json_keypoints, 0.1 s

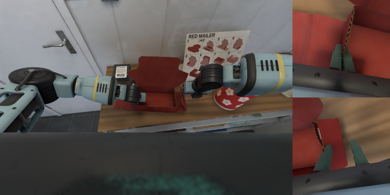R 465 -234 106, 31 -3 -95, -4 -100 1, 41. L 489 56 18, 45 -2 -89, -6 -100 0, 2. Base. Head 0 57. Camera 154 0 554, 54 0 -84, 0 -100 0
{"right": {"points": [428.0, -230.7, 219.8, 466.8, -203.4, 105.4, 464.0, -264.3, 106.2]}, "left": {"points": [435.4, 59.0, 125.2, 488.6, 45.0, 18.0, 489.9, 67.4, 18.0]}, "base": [0.0, 0.0, 0.000], "head": [0.001, 1.000]}

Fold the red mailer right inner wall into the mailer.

{"right": {"points": [430.0, -214.7, 227.8, 469.3, -174.4, 113.2, 465.4, -261.3, 114.4]}, "left": {"points": [435.4, 59.4, 114.8, 487.7, 47.3, 7.0, 488.9, 67.3, 7.2]}}
